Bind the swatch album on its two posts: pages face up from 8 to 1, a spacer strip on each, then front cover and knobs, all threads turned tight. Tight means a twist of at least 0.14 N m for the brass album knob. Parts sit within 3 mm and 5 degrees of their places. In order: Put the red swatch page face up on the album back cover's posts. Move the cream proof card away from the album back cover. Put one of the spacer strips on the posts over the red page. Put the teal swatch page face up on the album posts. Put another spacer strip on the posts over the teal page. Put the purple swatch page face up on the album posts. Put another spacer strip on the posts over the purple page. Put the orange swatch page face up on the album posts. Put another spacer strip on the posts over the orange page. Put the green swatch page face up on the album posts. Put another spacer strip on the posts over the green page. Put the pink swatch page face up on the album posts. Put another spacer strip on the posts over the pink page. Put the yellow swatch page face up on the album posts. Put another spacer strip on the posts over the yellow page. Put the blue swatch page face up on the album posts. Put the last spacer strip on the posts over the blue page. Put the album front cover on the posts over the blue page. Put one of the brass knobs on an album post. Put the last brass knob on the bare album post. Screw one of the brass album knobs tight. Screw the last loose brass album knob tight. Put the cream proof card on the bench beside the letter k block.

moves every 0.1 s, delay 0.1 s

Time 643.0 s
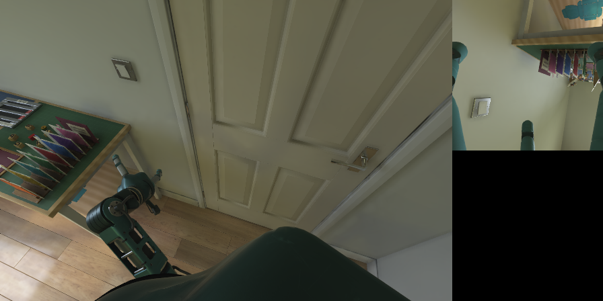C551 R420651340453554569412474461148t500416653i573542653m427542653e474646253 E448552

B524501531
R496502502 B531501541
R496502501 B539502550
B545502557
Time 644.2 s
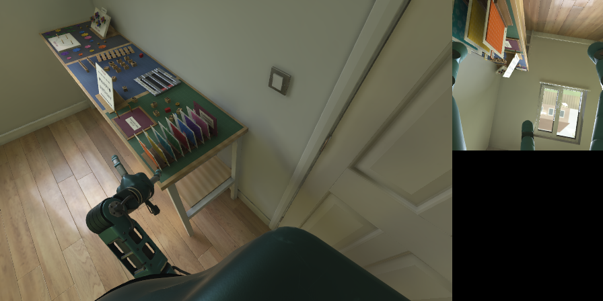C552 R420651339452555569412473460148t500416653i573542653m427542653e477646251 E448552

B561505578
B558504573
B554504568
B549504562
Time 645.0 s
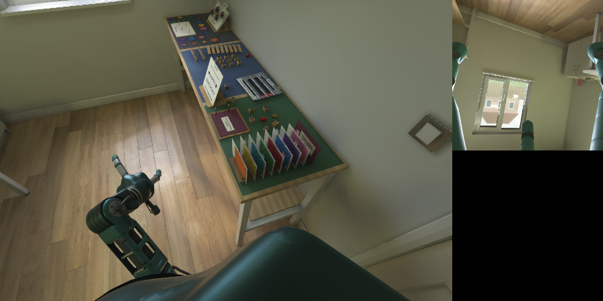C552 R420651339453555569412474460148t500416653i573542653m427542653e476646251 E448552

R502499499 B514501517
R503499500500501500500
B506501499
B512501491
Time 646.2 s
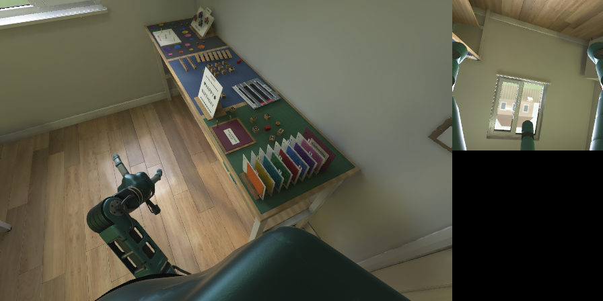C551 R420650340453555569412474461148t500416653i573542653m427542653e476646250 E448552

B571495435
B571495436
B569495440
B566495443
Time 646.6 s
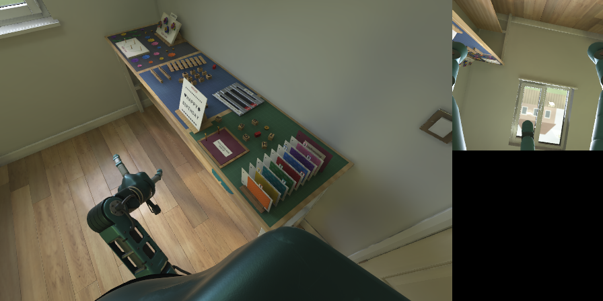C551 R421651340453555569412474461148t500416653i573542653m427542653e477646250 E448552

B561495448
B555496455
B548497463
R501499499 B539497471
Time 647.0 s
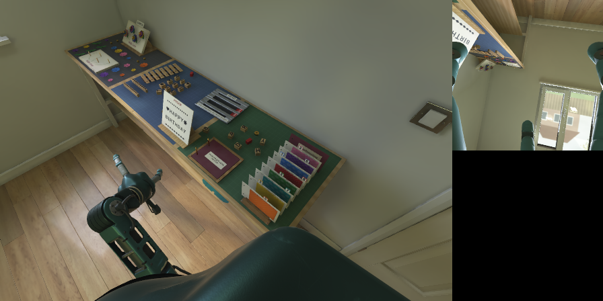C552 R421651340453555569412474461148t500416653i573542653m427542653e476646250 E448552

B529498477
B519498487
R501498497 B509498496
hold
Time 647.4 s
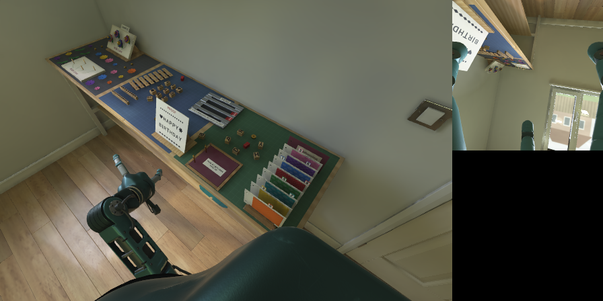C552 R421651339453555569412474461148t500416653i573542653m427542653e475646252 E448552

hold
hold
hold
hold
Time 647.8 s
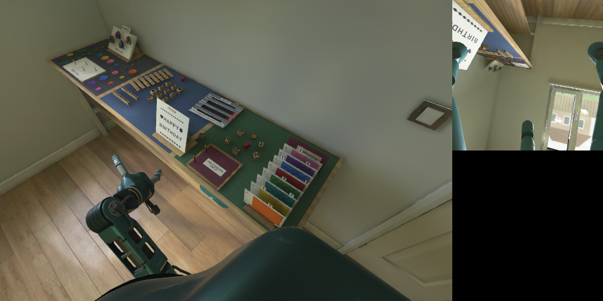C551 R420651340453555569412474461148t500416653i573542653m427542653e473646253 E448552

hold
hold
hold
R524496504504503516500t500504500i496498500m504498500 B500500500
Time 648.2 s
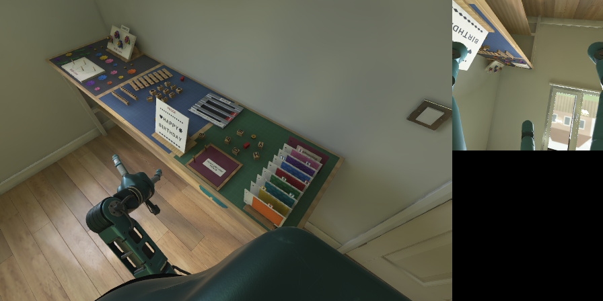C552 R420651340453555569412474461148t500416653i573542653m427542653e474646253 E448552

R548492508508507532500t500510500i492495500m508495500
R561488506510510540500t500512500i490494500m510494500
R560485502511510541500t500510500i491495500m509495500
R558485499511511540500t500507500i491495500m509495500
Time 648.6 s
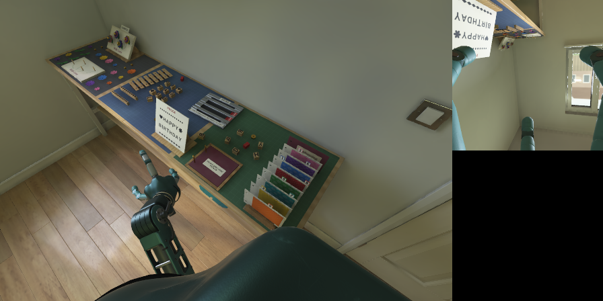C552 R438646342443524579427442465130t500427653i564537653m436537653e487649241 E448552

R555486498511512539500t500505500i491495500m509495500
R552487496512513538500t500505500i491495500m509495500
R552488495512513537500t500506500i491495500m509495500
R552488493513513537500t500507500i490494500m510494500
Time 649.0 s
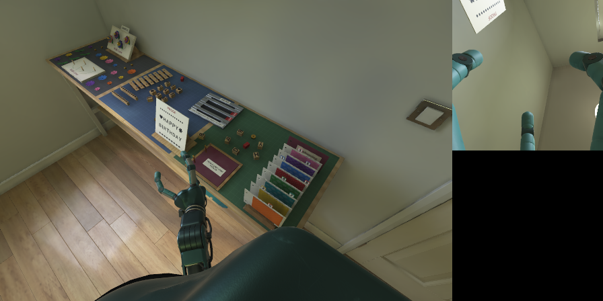C551 R462639342456481588462415463110t500434653i554531653m446531653e493647222 E448552

R552489492514514536500t500508500i490494500m510494500
R549492491515514533500t500508500i490494500m510494500
R546493491515513530500t500508500i490494500m510494500
R542495491514511527500t500508500i490494500m510494500
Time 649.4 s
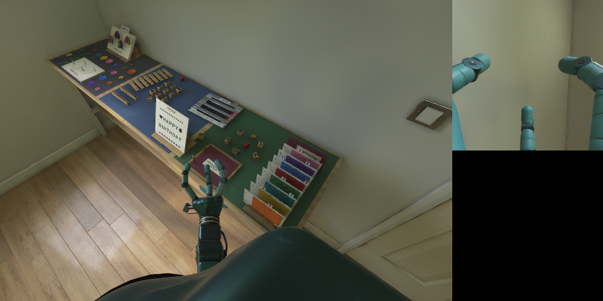C551 R484634339491450586498414449086t500443653i542524653m458524653e490645214 E448552

R540496492514510524500t500508500i489494500m511494500
R539497492514509523500t500510500i489494500m511494500
R540498491515509523500t500512500i489494500m511494500
R544499490516509524500t500512500i489493500m511494500
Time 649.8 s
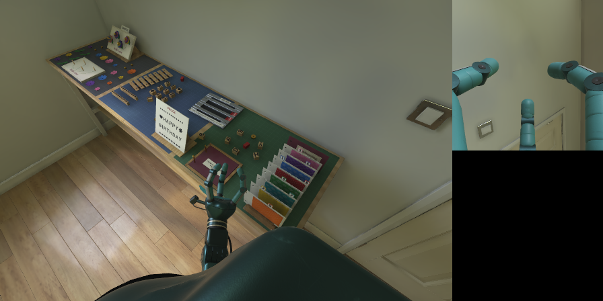C552 R502632335524436573519429432060t500454653i530517653m470517653e489646215 E448552

R548499489518510526500t500513500i489493500m511493500
R553500488521510528500t500513499i494497499m507496499
R557502487524510529500t500513499i494497499m506497499
R558503487525510530500t500513500m504498500
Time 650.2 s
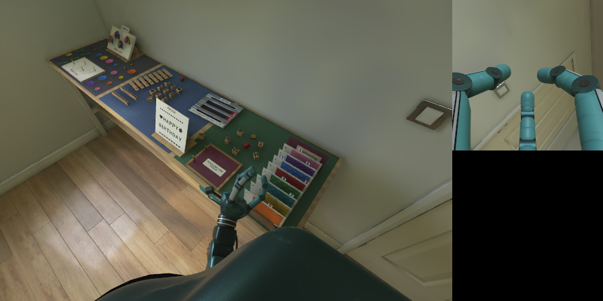C551 R524632329558435550530460413033t500470653i519511653m481511653e488647220 E448552

R558504488526511530500t500502499i495497498m505497498
R558505488527511529500t500511494i481489490m519489490
R558506488527511529500t500503500i499500500m501500500
R557507489528511528500t500508498i494496497m507496497
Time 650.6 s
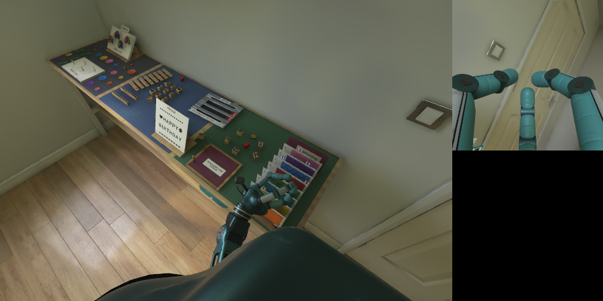C552 R549634323587454517523508403009t500481649i508505648m492505648e488648232 E448552

R557508489529511528500t500514494i487493491m514492490
R558509489530511527500t500499502i506503503m494504503
R558511489530511527500
R558511489531511526500
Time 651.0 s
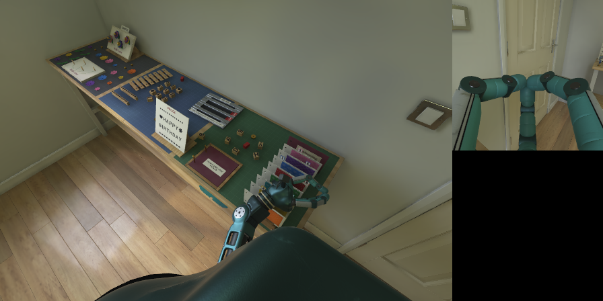C552 R573639317599490490496551414005t500487649i509505649m492505649e492648245 E448552

R559511488532511526500
R559512488533511525500
R557512488532511523500
R543509491524508517500
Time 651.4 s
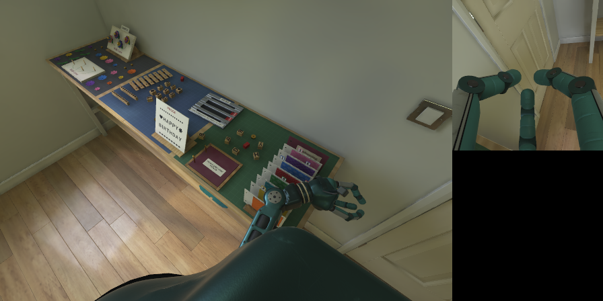C552 R598646312592534479460576448020t500482653i515509652m484509652e501646257 E448552

R527505495515505511500
R511502498507502505500
hold
R499499500
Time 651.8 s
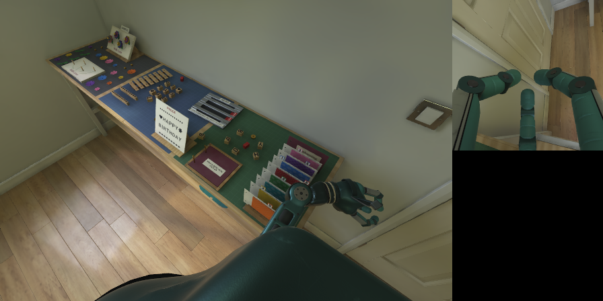C552 R607649310584550482447578467020t500482653i516509652m484509653e509643263 E448552

hold
hold
hold
B502500500
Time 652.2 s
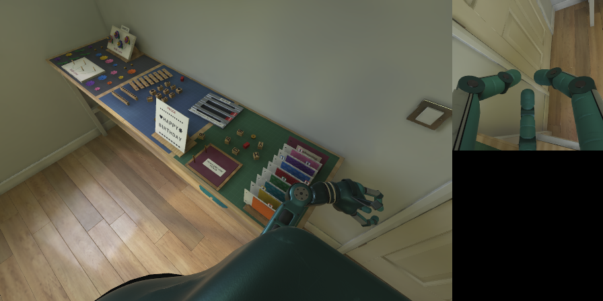C552 R608649310585550482447578466020t500482653i516509652m484509653e509643263 E448552

B506500498
B513500495
B521500492
B529500490
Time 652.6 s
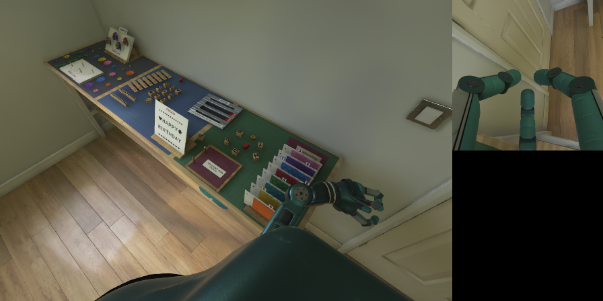C551 R607649310585550482447578466020t500482653i516509652m484509653e509643263 E448552

B536500489
B543500486
B548500482
B554499479
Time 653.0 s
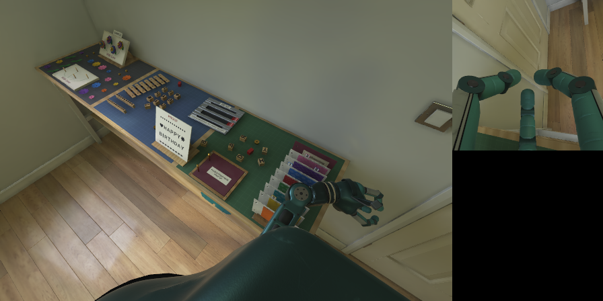C551 R607649310585550482447578466020t500482653i516509652m484509653e511643262 E448552

B558499476
R500500500 B563499475
B567499473
B570498472
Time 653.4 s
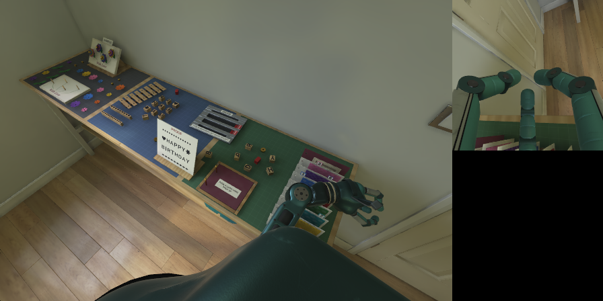C551 R608649310585550482447578466020t500482653i516509652m484509653e511643261 E448552

B573498470
B574498470
B575498471
B575498470
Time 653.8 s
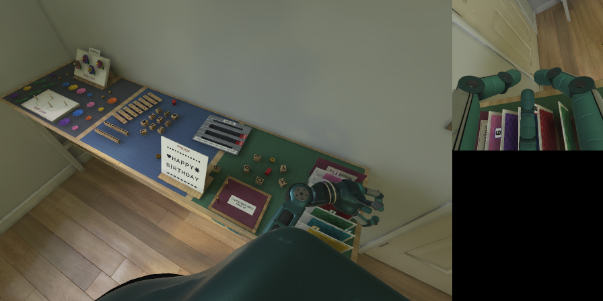C551 R608649310585550482447578466020t500482653i516509652m484509653e512643261 E448552

B575498470
B573498471
B570498472
B567498473
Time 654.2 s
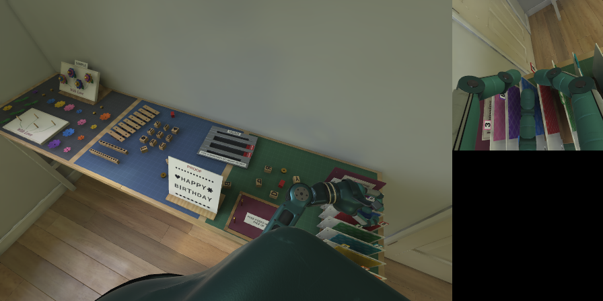C552 R608649310585550482447578466020t500482653i516509652m484509653e512643261 E448552

B564498475
B560499477
B555499479
B549499480
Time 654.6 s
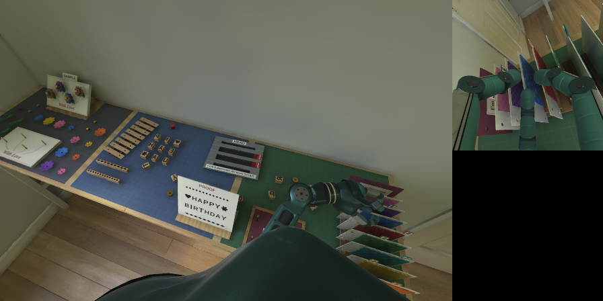C552 R608649310585550482447578466020t500482653i516509652m484509653e511643261 E448552

B543499482
R501500500 B537499486
B530499489
B523499492
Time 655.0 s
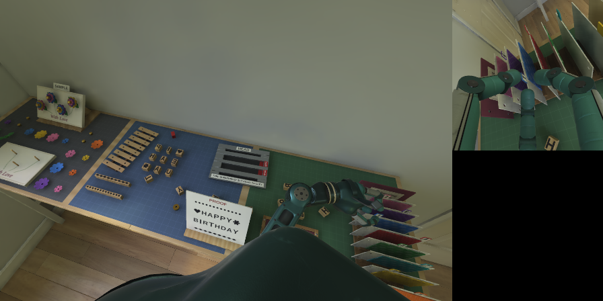C552 R608649310585550482447578466020t500482653i516509652m484509653e511643262 E448552

B515500494
B508500497
hold
hold
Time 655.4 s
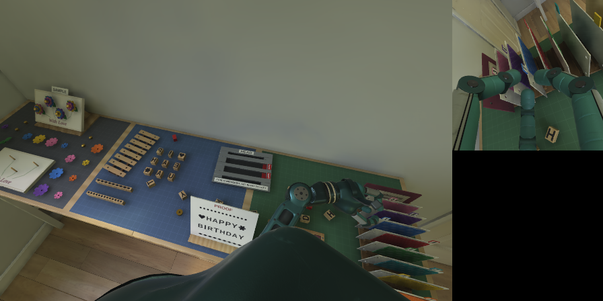C552 R608649310585550482447578466020t500482653i516509652m484509653e510642262 E448552

hold
hold
hold
R499500500
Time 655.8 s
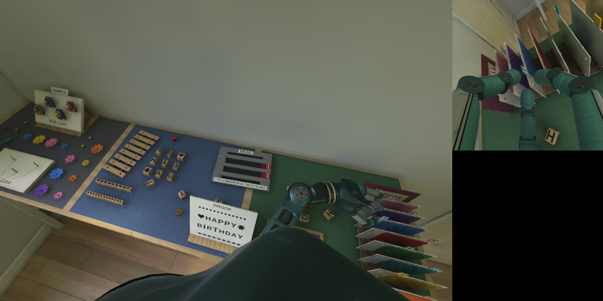C551 R607649310585550482447578466020t500482653i516509652m484509653e509643263 E448552

hold
hold
hold
hold
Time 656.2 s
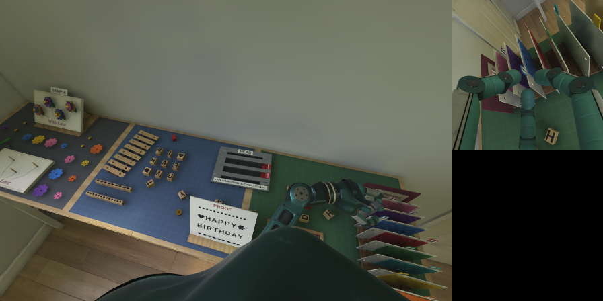C551 R607649310585550482447578466020t500482653i516509652m484509653e509643263 E448552

R500501500
R500506500e500506500
R500513500e500514500
R500518500e500520500
R500517500e500519500
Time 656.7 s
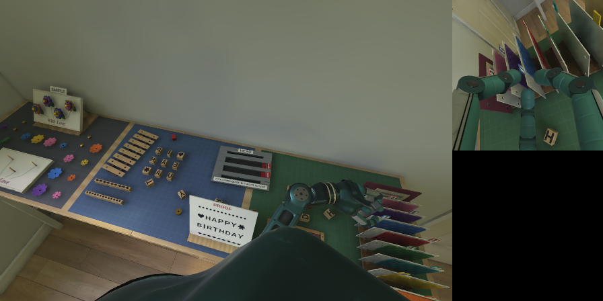C551 R608649310585550482447578466020t500482653i516509652m484509653e509643263 E448552

R500512500e500513500
hold
hold
hold
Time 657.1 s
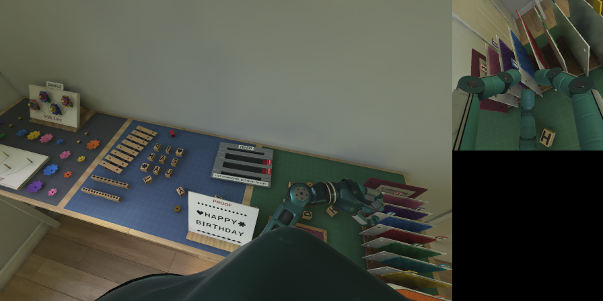C552 R608648310585550482447578466020t500482653i516509652m484509653e509643263 E448552

hold
R495521497499499504500
R492540495499498507500
R497547496500499503500
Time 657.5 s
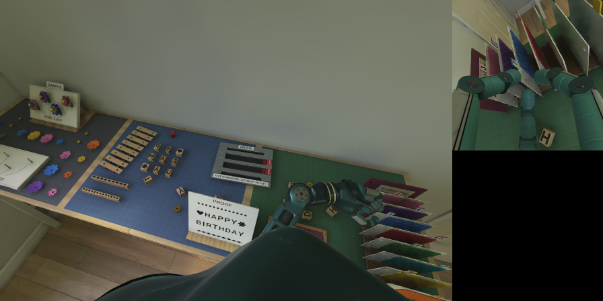C552 R607651310584551482446577466020t500482653i516509652m484509653e509643262 E448552

R504540501501501497500
R508527503501502495500
R507513504501502497500
R504504503500502499500
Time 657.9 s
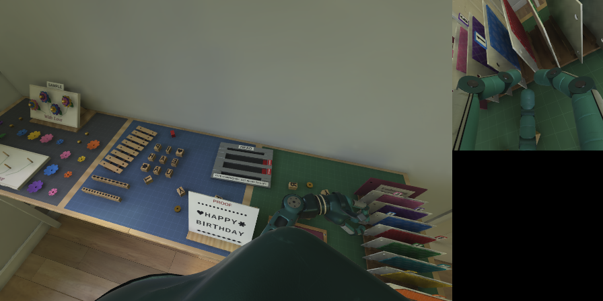C551 R608668309584551482446577466020t500482653i516509652m484509653e509643263 E448552

hold
R500499500
hold
R502501499
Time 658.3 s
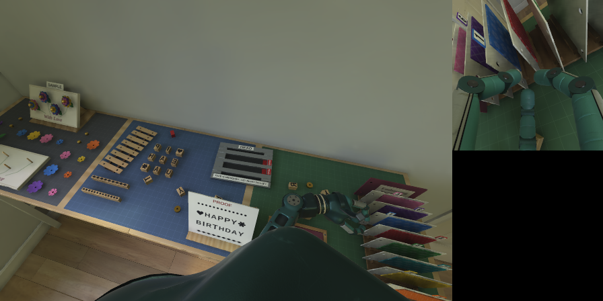C552 R609669310584550480446578467020t500482653i516509652m484509653e510642264 E448552

R509509495500499499500
R516517490
R519517490
R519513493t500503500i498499500m503499500
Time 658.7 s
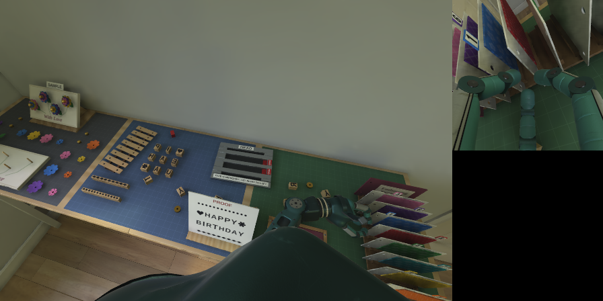C552 R612672308585549481447578467020t500482653i516509652m484509653e512641264 E448552

R514508497t500506500i496498500m504497500
R508505498
Rt500506500i496498500m505497500
Rt500506500i496498500m505497500
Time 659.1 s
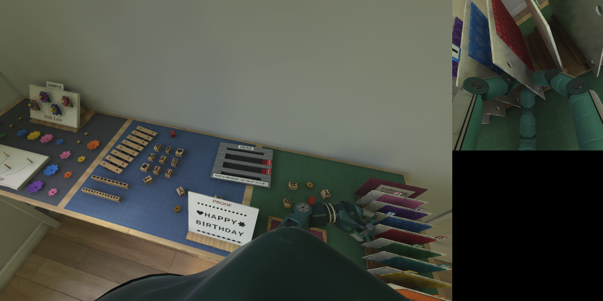C552 R618676306585549481447578467012t500486653i513507652m487507653e517639266 E448552

Rt500505500i496498500m505497500
Rt500506500i496498500m505497500
Rt500501500i500500499m505497500
Rt500513493i484491490m515491490
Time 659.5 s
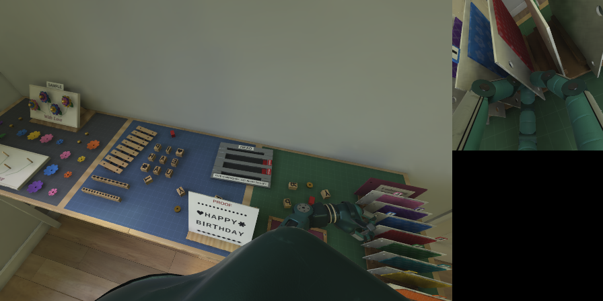C551 R618676306585549481447578467003t500492653i510506653m492505653e517639266 E448552

R499499500t500524483i471483476m529483475
R497495501t500532475i462478464m536479461
R492489502t500530476i464479465
R482482505t500530477
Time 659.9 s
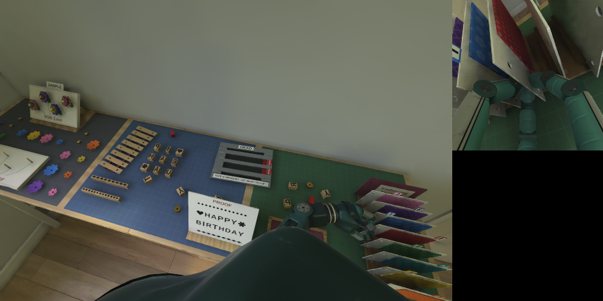C552 R618676306585549481447578467000t500494652i508505651m495503652e516639266 E448552

R474474506500499498500
R475460498495495490500
R481446490490491480500
R487440493486487476500
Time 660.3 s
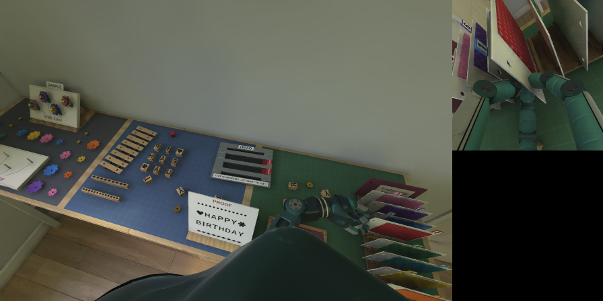C552 R609664307588544482452580463000t500495651i508505651m495503652e508643260 E448552

R491442504484482477500
R496449520481479483500
R500458533479477489500
R502469538480478494500
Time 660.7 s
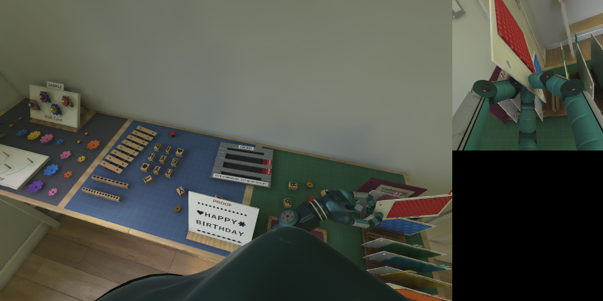C551 R605640310599514499488578439000t500495651i508505651m495503652e501647251 E448552

R501479538482481499500
R498485537482482503500
R491489537480482504500
R479496533476484505500
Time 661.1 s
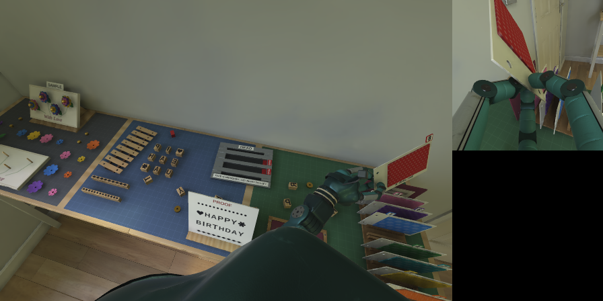C552 R605630326596513524512559420000t500495651i508505651m495503652e505646253 E448552

R467503527472487506500
R454510508469494506500
R446514488468500506500
R445514470470505506500
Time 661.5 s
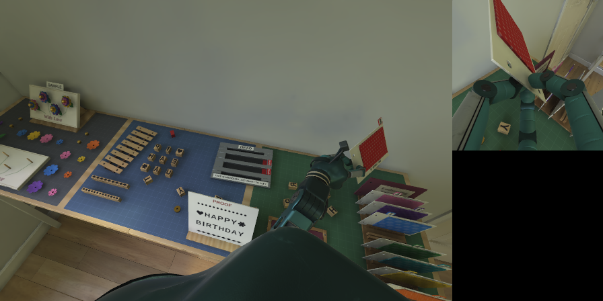C552 R592631336590532531524526406000t500495651i508505651m495503652e505645256 E448552

R448511460474509506500
R451509454477511505500
R453509452480511505500
R454509451481511506500
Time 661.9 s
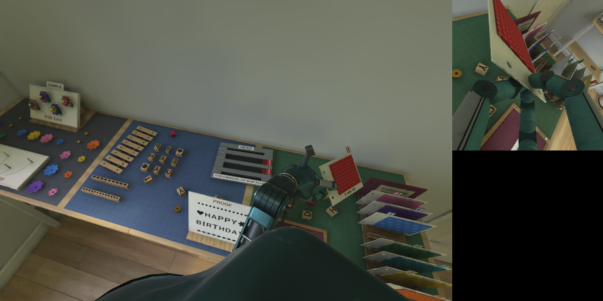C551 R570636320589546507513490401000t500495651i508505651m495503652e497647252 E448552

R457508452483511506500
R469506464487508504500
R482504478492505503500
R492503490
